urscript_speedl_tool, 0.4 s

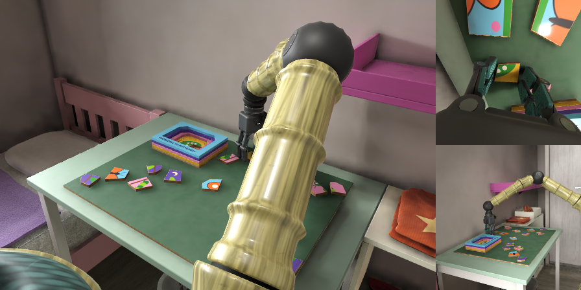R 123 586 1010, 0 100 -1, -87 -1 -50, 54. Camera 619, 1 49 87, 100 -2 0

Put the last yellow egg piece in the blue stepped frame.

speedl(in_tool([0.002, 0.001, 0.002, 0.00, 0.00, 0.02]), a=5)
rq_move(156)
